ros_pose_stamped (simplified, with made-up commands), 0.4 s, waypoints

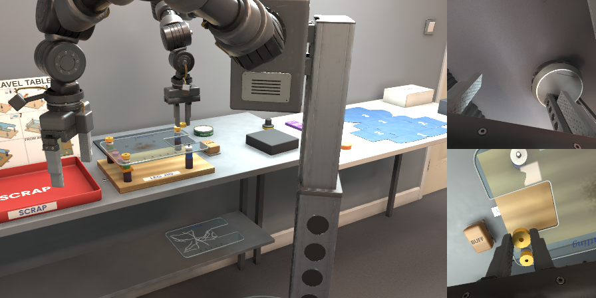R 335 -162 991, 0 0 -100, 82 57 0, 25. L 396 494 1102, 0 0 -100, 0 -100 0, 110. Base. Camera -4 1234 1453, 13 -92 -36, -99 -15 2
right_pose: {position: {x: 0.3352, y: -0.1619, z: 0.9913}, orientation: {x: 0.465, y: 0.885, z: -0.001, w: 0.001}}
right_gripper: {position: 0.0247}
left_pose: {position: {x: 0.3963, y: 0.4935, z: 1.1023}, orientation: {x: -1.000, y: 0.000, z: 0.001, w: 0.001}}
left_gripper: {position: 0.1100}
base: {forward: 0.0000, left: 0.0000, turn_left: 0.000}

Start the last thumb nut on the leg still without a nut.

right_pose: {position: {x: 0.3025, y: -0.0832, z: 0.9977}, orientation: {x: 0.052, y: 0.999, z: -0.001, w: 0.001}}
right_gripper: {position: 0.0169}
left_pose: {position: {x: 0.3959, y: 0.4939, z: 1.1023}, orientation: {x: -1.000, y: 0.000, z: 0.001, w: 0.000}}
base: {forward: 0.0003, left: 0.0000, turn_left: 0.000}
